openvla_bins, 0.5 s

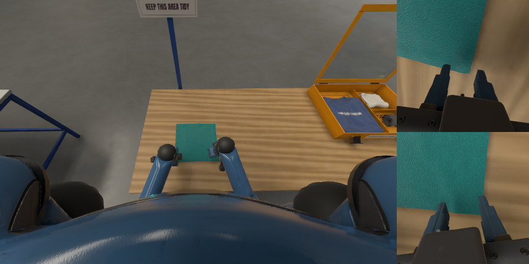R 94 127 767, -9 31 95, 97 -21 16, 47. L -130 156 766, 0 31 95, 2 95 -31, 38. Base. Head 0 60. Camera 788, 0 -50 -87

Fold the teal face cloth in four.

129 104 130 132 121 77 119 127 96 120 121 128 128 104 128 128 128 128 128
